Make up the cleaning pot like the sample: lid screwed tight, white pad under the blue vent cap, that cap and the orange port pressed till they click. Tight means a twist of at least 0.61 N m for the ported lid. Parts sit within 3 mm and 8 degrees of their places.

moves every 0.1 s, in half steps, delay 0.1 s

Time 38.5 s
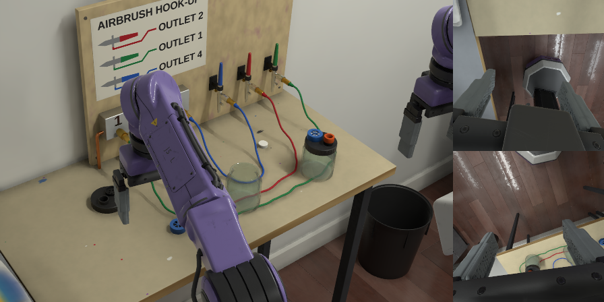C538 R600675484500600500410500457094e660663444 L485699464500600500590500543094e519666390

hold
B504500500
B514500500
B527500501
B540500501
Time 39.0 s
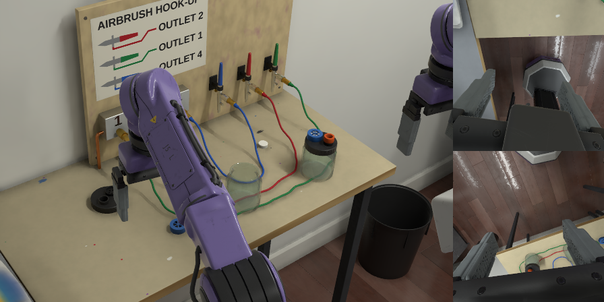C538 R599674486500600501410500457094e659663446 L484698466500600501590500543094e518666392

B551500501
B559500501
B564500502
B565500502
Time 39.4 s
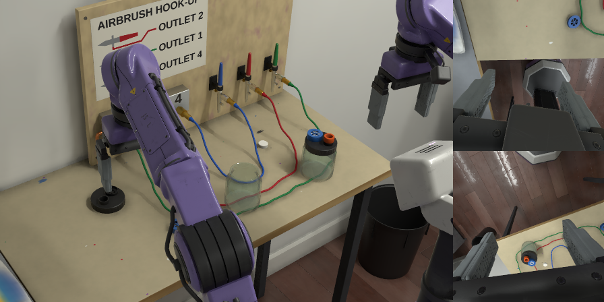C538 R589675507500600500410500457094e650663464 L473699486500600500590500543094e509666410

B562500502
B557500502
B549500501
B538500501
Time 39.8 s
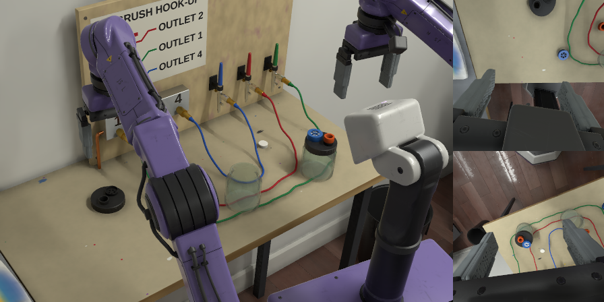C538 R577675530500600500410500456094e639663488 L462699509500600500590500544094e498666433

B524500501
B510500500
hold
hold
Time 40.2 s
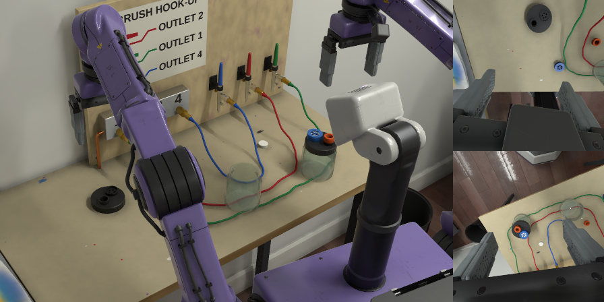C538 R573675538500600500410500456094e634663498 L458699516500600500590500544094e493666443

hold
hold
hold
hold
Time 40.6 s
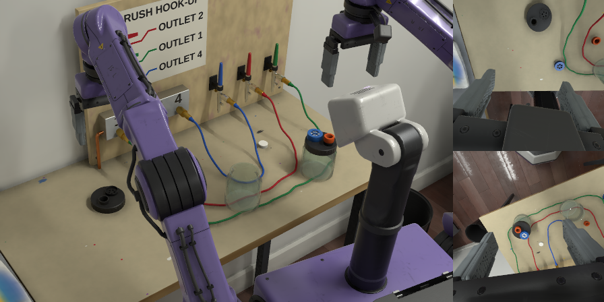C538 R573675537500600500410500456094e634663498 L458699516500600500590500544094e493666442

hold
R497508498496508499500 L499510504500492500500
R491520498488520496500 L497524510500480500500
R480542497476540491500 L495548519500458500500
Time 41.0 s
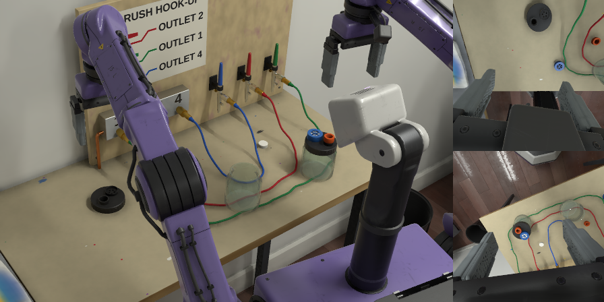C538 R573675537500600499409500458094e634663498 L458699516500600500589500545094e493666443

R469560494465560490500 L492568527500438500500
R456580491452580493500e468504515 L489592537500418500500
R446594491444594497500e487512533 L487608546500404500500
R438600492438602505500e525526558 L486618550500396500500
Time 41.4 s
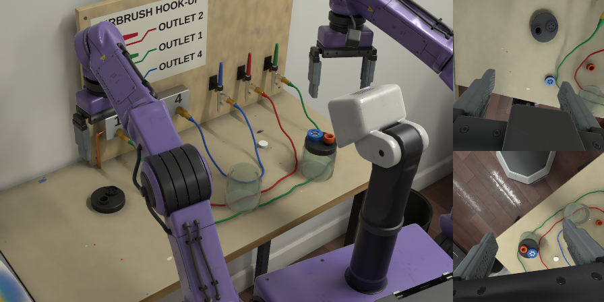C538 R568685535501598479400499491094e628662497 L457711520500600500568500573094e495666446

R434602494436604513500e565542579 L488620551502392501500
R430600496439606523500e605562590 L487622549502392501500
R427600499444606532500e627576582 L487620549502392501500
R423598503449608542500e642590569 L490612545502400501500
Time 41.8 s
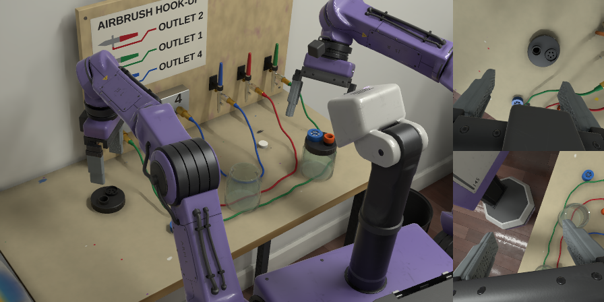C538 R557702534475584452412500547094e635668508 L455730528500600500515500599094e498670456

R421596509457608548500e644596547 L489598540502410501500
R425592515467606555500e638610538 L491574531502432501500
R430588518474604559500e623618528 L494552521502452501500
R437578519484596559500e594598516 L497528513502472501500
